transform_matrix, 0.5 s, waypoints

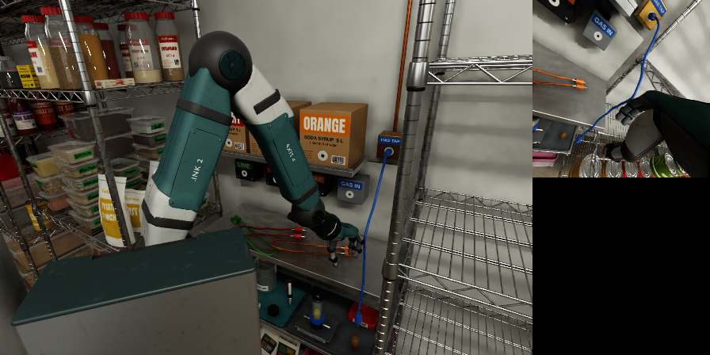R 181 -432 1007, 3 -12 -99, 24 -96 12, 47, tips 15 16 124, 24 78 126, 6 78 125. Base. Camera -401 -64 1513, 90 -24 -37, -28 -96 -4
matrix: 0.971 0.239 0.026 0.181 0.240 -0.964 -0.118 -0.432 -0.003 0.121 -0.993 1.007; gripper: 0.047; thumb: 0.015 0.016 0.124; index: 0.024 0.078 0.126; middle: 0.006 0.078 0.125
base: 0.000 0.000 0.000

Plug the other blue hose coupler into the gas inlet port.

matrix: 0.971 0.239 0.028 0.181 0.241 -0.963 -0.119 -0.431 -0.002 0.122 -0.993 0.882; index: 0.024 0.077 0.126
